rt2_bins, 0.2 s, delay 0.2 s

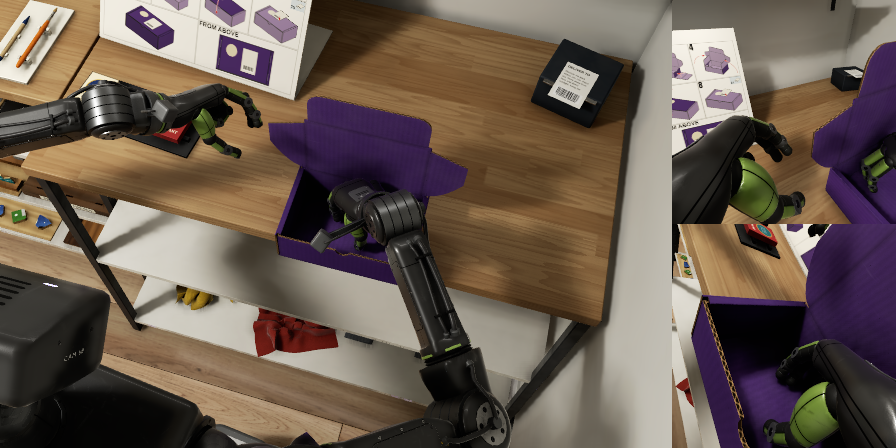R 521 -140 17, 1 0 -100, 70 71 1, 47, tips 13 14 124, 24 76 125, 6 77 125, -10 40 66, -22 40 59. L 555 58 132, 7 -61 -79, -98 9 -15, 44, tips 15 -17 124, 24 -76 125, 6 -76 125, -10 -41 66, -22 -39 59. Base. Camera -35 -328 1068, 46 17 -87, 37 -93 1

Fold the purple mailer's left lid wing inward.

0 128 128 128 128 128 128 169 129 129 128 127 128 128 128 128 128 128 128 128 128 128 128 133 128 128 127 128 130 139 128 128 128 128 128 128 128 128 128 128 128 128 128 128 128 128 128 128
